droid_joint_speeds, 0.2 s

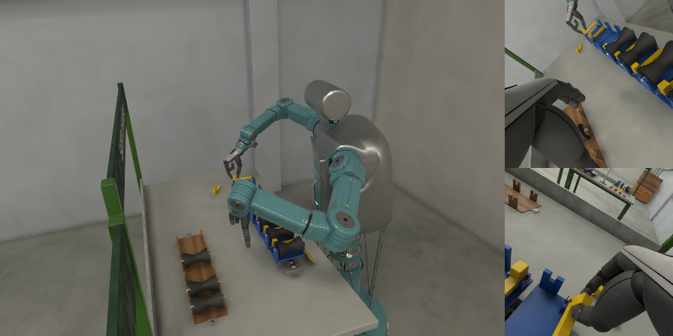R joints 113 62 -114 114 76 -38 46, 511 -206 102, -7 25 -97, 95 31 1, 6, tips 16 31 124, 16 59 125, 7 45 63. L joints 56 75 -25 95 112 -92 -51, 437 400 191, 0 0 -100, -34 94 0, 96, tips 15 22 118, 21 -115 119, 5 -115 120. Torso joints 275. Base. Camera 345 1341 849, 4 -91 -42, -100 -2 -5

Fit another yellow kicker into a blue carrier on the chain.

[0.09, -0.20, -0.07, 0.23, -0.73, -0.39, 0.58, 1.00, 0.000, 0.000, 0.000, 0.000, 0.000, 0.000, 0.000, 0.000, 0.000, 0.01, 0.00, 0.00, 0.00, 0.00, -0.01, 0.01, 0.00, 0.000, 0.000, 0.000, 0.000, 0.000, 0.000, 0.000, 0.000, 0.000, -0.002, 0.000, 0.000, 0.00]
